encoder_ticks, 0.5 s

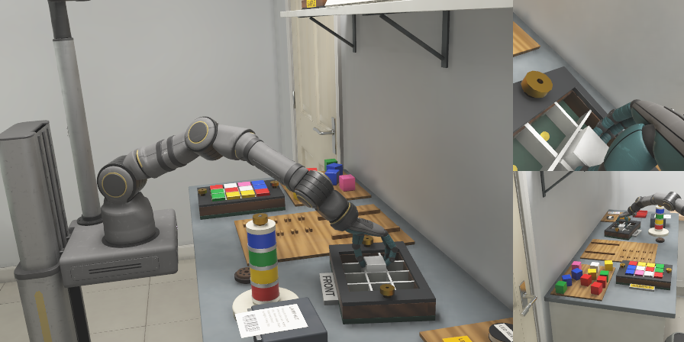R joints 18 61 -39 59 77 44 -67, 607 -332 965, 10 -2 -99, 98 -17 10, 36, tips 12 15 104, 18 64 105, 3 64 105. Torso joints 595. Base. Camera 230 -1336 1493, 13 95 -28, 99 -15 -7
2250,2743,1604,2721,2930,2549,1290,36,12,15,104,18,64,105,3,64,105,595,0,0,2048

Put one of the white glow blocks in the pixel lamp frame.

2249,2740,1603,2722,2927,2551,1292,41,12,13,104,18,66,105,3,66,105,595,0,0,2048
